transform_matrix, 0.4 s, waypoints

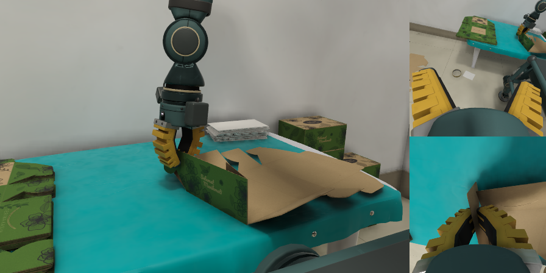R 104 -555 401, 12 4 -99, -96 -24 -13, 0. L 463 58 572, -2 -92 -39, -100 0 5, 87. Camera 277 -23 604, -38 -88 -28, -92 39 -1
right matrix: 0.244 -0.962 0.122 0.104 -0.970 -0.241 0.038 -0.555 -0.007 -0.127 -0.992 0.401; gripper: 0.000
left matrix: 0.047 -0.999 -0.018 0.463 -0.392 -0.002 -0.920 0.058 0.919 0.050 -0.392 0.572; gripper: 0.087

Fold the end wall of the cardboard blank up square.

right matrix: 0.344 -0.886 0.312 0.096 -0.939 -0.331 0.096 -0.559 0.019 -0.325 -0.945 0.401
